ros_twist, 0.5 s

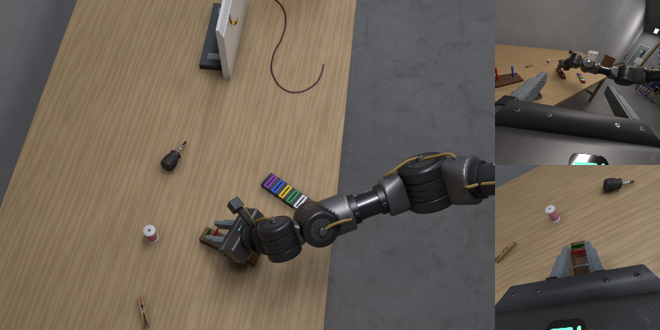R 789 -374 59, 68 -39 -62, -50 -87 0, 29. L 467 52 271, 47 -88 -7, -87 -48 13, 110. Camera 631 262 1429, 5 -51 -86, -100 2 -7

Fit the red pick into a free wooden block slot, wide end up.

right_twist: {linear: {x: -0.001, y: 0.001, z: -0.018}, angular: {x: 0.00, y: 0.00, z: 0.00}}
right_gripper: {position: 0.025}
left_twist: {linear: {x: 0.000, y: 0.000, z: 0.000}, angular: {x: 0.00, y: 0.00, z: 0.00}}
left_gripper: {position: 0.110}
